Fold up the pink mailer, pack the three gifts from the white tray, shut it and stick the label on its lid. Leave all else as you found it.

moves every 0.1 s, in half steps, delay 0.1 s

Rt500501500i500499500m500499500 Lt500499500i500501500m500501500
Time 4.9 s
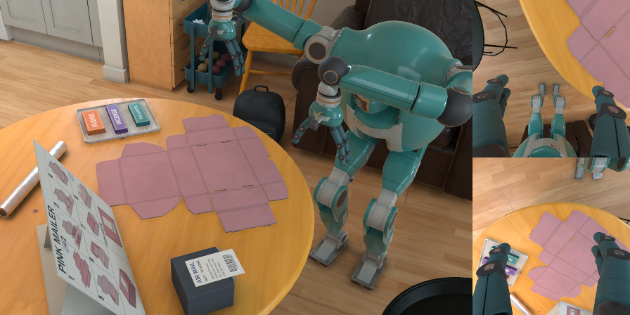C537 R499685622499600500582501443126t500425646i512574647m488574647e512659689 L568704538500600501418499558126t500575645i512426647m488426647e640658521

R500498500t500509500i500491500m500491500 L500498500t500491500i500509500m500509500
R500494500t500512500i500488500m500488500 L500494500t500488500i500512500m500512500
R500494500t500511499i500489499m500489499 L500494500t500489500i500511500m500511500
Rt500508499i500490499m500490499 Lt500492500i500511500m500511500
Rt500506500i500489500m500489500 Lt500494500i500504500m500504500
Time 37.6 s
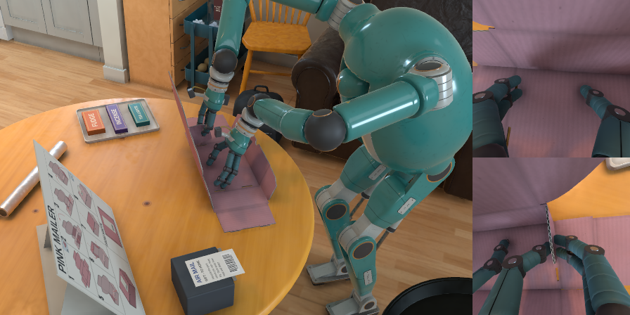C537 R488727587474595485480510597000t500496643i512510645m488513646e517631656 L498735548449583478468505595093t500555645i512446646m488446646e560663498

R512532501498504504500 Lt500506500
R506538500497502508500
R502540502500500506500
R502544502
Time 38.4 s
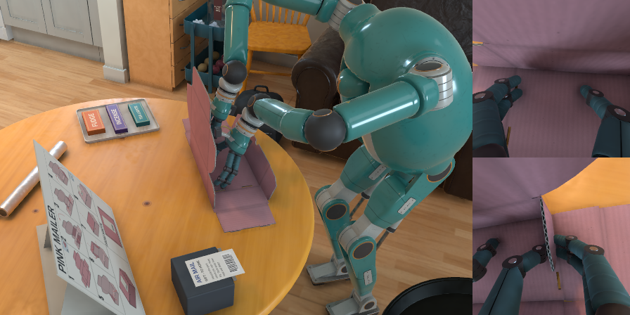C537 R490734587467593484482511598000t500496643i512510646m488513645e516634654 L498735548449583478468505595092t500555645i512446646m488446647e560663498

hold
R500524500
R500530500
R500536500
R500538500
R500538500i500491497m500493499
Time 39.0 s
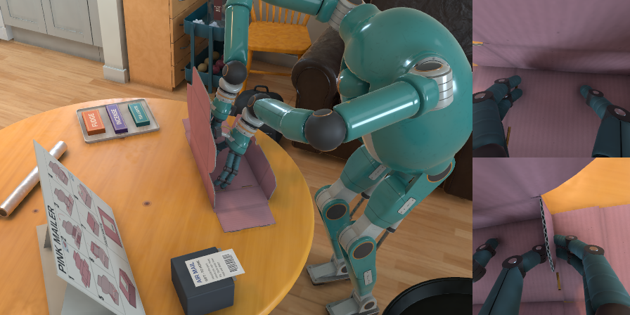C537 R490734587467593484482511598000t500496643i512510645m488512644e516635654 L498735548449583478468505595092t500555645i512446646m488446647e560663498

R500538500
hold
R500538500
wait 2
L504492498500500498500t500498500i500506500m500504500
R500540500 L504450502502502506500t500489500i500513500m500511500
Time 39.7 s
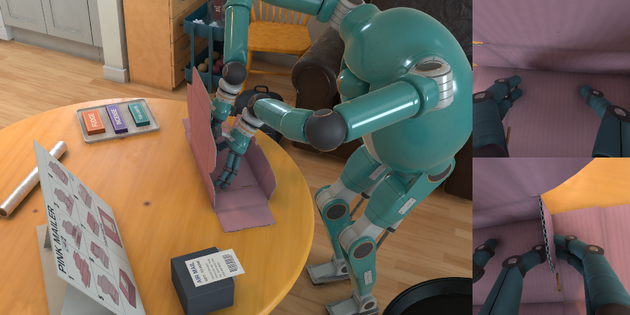C537 R490735587467593484482510598000t500496643i512510645m488512643e516635654 L499734548449584478469505595093t500557645i512447646m488446647e560663497

L491412509502506520500i500513500
R502538500 L489404515502508524500t500490500i500513500m500511500
L481404517498504522500t500495500i500511500m500512500
L473408514497500518500t500496500i500505500m500511500
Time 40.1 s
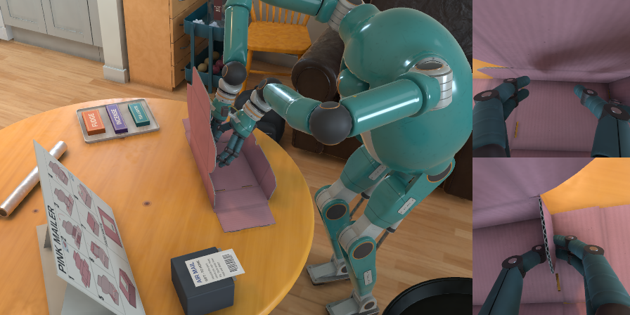C537 R490735587467593484482510598000t500496643i512510645m488512642e516635654 L497713551435574481472500596065t500544646i512463646m488460647e561653494

R502540500 L455420511497500516500t500495500i500504500m500505500e493456515
L438436501497500512500m500503500
L423470488497500508500t500495500
L426502476498500502500t500495500
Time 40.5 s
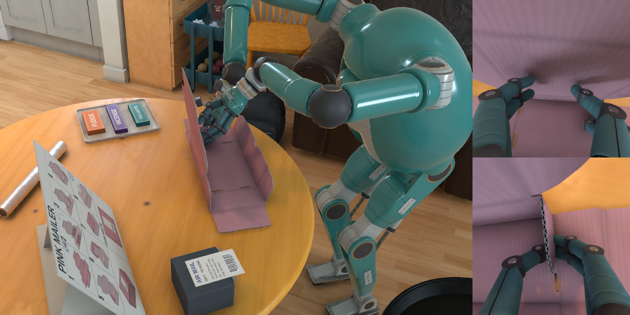C537 R490735586467593483482511598000t500495644i512510645m488510642e516635654 L485699552429567480472500596055t500539646i512466646m488466647e559647498

R502540506 L482520471503500490500t500495499i500504500m500505499
R502542506 L547526463506500478500t500483497i500513498m500513497
L584534450510500475500t500475493i500519495m500519495
L593536439512502473500t500502501i500496501m500496501
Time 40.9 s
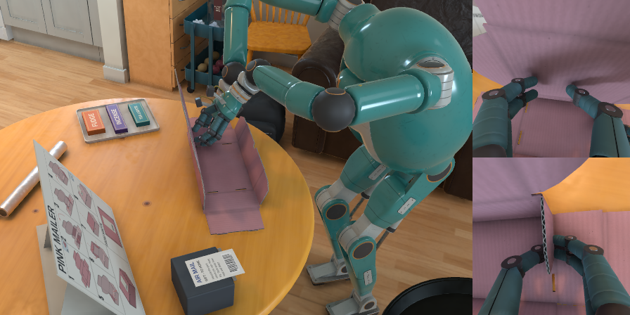C537 R490735586467593483482511598000t500494644i512509645m488509641e516635654 L491703544437576483472499596028t500523643i512478644m488478644e564647490

L584536424514504473500
L569536411518506473500e589492415
L554538402520508473500t500506501e594492423
L540536399520508475500e589494439
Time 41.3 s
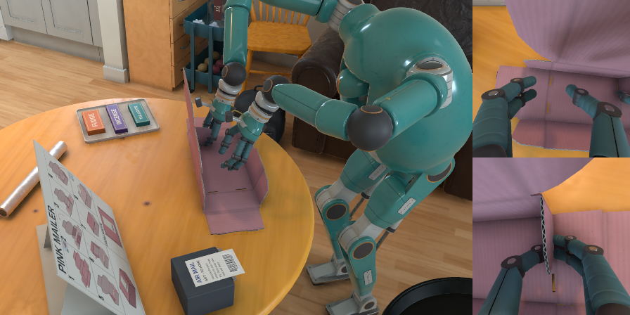C537 R490735586467593483482511598000t500494644i512509645m488509641e516635654 L508711526452588495476492597048t500533645i512468647m488468647e583646472

L522536397517506483500
L508540398513504489500
L490544399510504495500
L467544405510504501500
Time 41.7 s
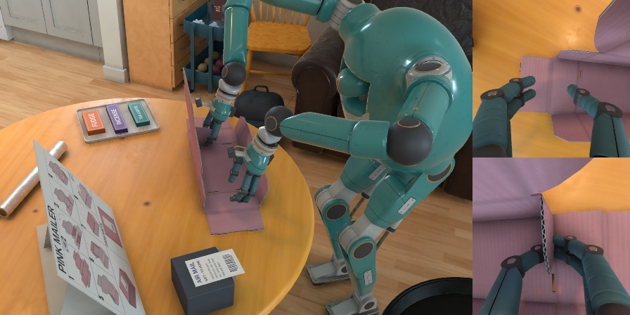C537 R490735586467593483482511598000t500494644i512509645m488509641e516635654 L511718504460591507479483596050t500534646i512467647m488468647e597648464

L437548431
L414546465
L423534514496500498500
L452522552492498497500
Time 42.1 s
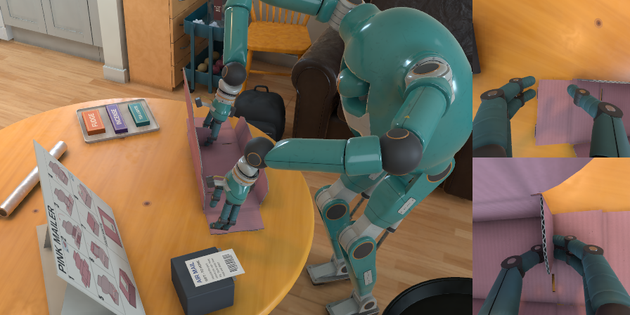C537 R490735586467593483482511598000t500494644i512509645m488509641e516635654 L496727496459591510480481596050t500534646i512467647m488468647e588655468

L503514568e477496514
L547512570e504488496
L567510571496498500500
L561504565494498498500
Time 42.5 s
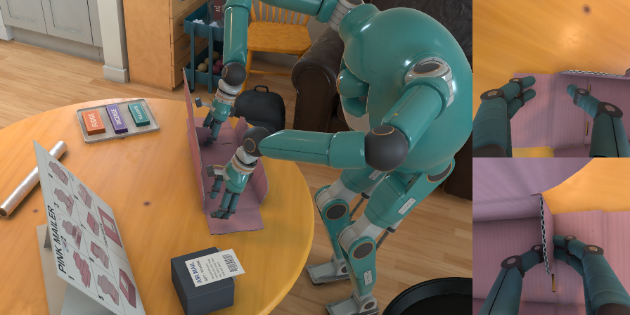C537 R490735587467593483482511598000t500494644i512509645m488509641e516635654 L503729511460591505478485596049t500534645i512467647m488468647e587654469

L540502559496498498500
L518502550
L503502538498500498500
L500500522496500498500
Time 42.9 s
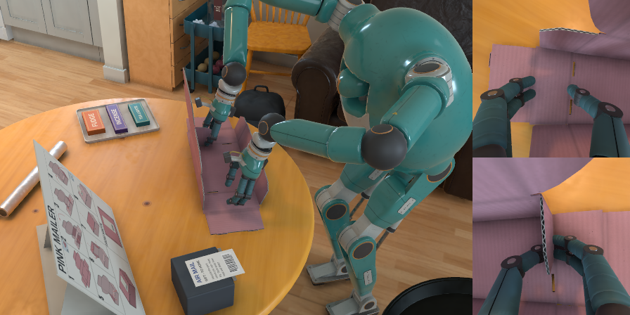C537 R490735587467593483482511598000t500494644i512509645m488509641e516635654 L510729522460592502477488597050t500534645i512467647m488468647e584654471

L527488484500500496500
L560474446506502494500
L581466438509502491500
L590466449509500483500e591454463
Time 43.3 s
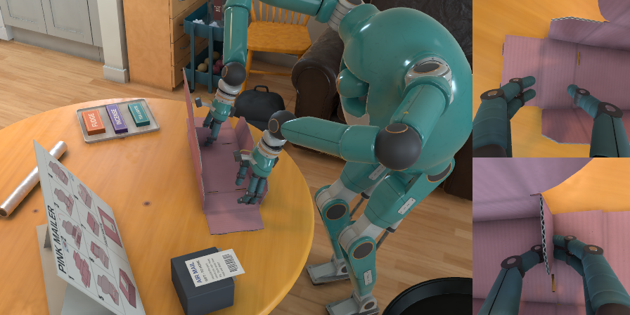C537 R490735587467593483482511598000t500494644i512508645m488509641e516635654 L522723514464593505477486596050t500534645i512467647m488468647e597649464

L602468476510500475500e580454474
L610472500510502471500e570466481
L589490517510502475500e539482491
L558516527508500481500e508500497
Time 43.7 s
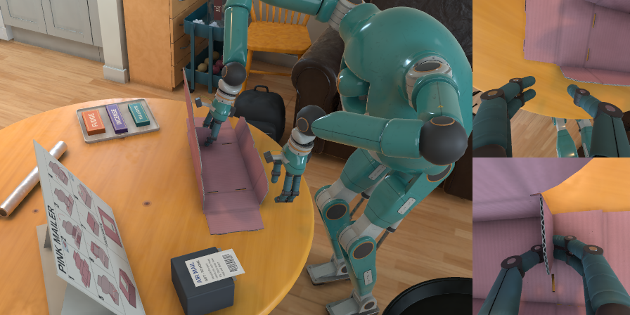C537 R490735587467593483482511598000t500494644i512508645m488509641e516635654 L544718513480597512475483595050t500534645i512467647m488468647e611641460

R502542504 L530548524e486516501
L503566518500500498500
L448550518497500512500
L402528521490500523500
